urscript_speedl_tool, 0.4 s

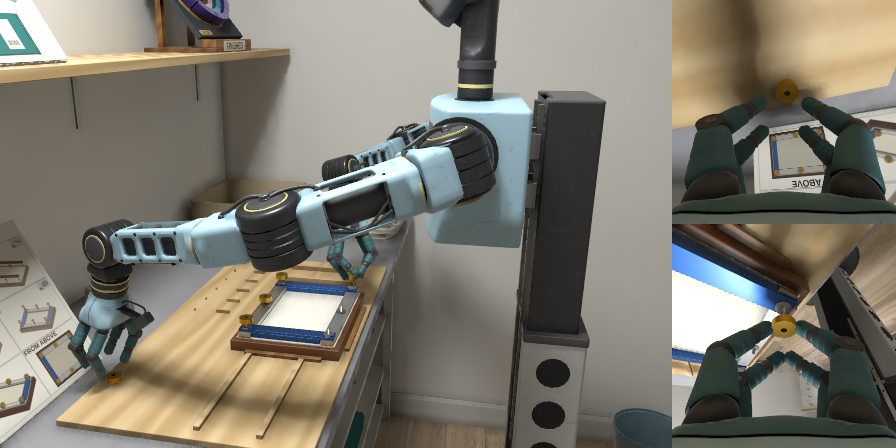R 41 488 1269, 13 91 -39, 95 -1 30, 20, tips 18 -18 131, 19 18 131, -19 7 127, -19 -6 127. L -396 532 972, -19 98 10, -46 0 -89, 35, tips 18 26 131, 19 -26 131, -19 -25 131, -19 25 131. Base. Camera 1403, 0 29 96, 100 0 0

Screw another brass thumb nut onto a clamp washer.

speedl(in_tool([0.011, -0.001, 0.020, 0.00, 0.00, 0.00]), a=5) # right
rq_move(244) # right
set_thumb([0.000, 0.000, 0.000]) # right
set_index([0.000, 0.000, 0.000]) # right
set_middle([0.000, 0.000, 0.000]) # right
set_ring([0.000, 0.000, 0.000]) # right
speedl(in_tool([0.002, 0.000, 0.002, 0.00, 0.00, 0.00]), a=5) # left
rq_move(175) # left
set_thumb([0.000, 0.000, 0.000]) # left
set_index([0.000, 0.000, 0.000]) # left
set_middle([0.000, 0.000, 0.000]) # left
set_ring([0.000, 0.000, 0.000]) # left
set_base([0.000, 0.000, 0.000])
